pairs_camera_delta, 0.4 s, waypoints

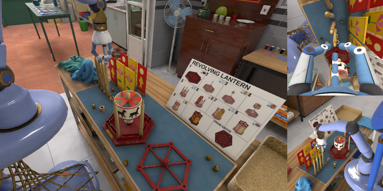R -200 -181 774, -4 79 62, 100 9 -4, 24, tips 0 -20 147, 18 10 147, -17 10 147. Base. Camera 1396, 4 -79 -62

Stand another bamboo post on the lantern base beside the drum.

position x=-2 y=+33 z=+26 grip=-1 thumb thumb_x=+0 thumb_y=+1 thumb_z=+0 index index_x=-1 index_y=+0 index_z=+0 middle middle_x=+1 middle_y=+0 middle_z=+0 | base forward=+0 left=+0 turn_left=+0.0
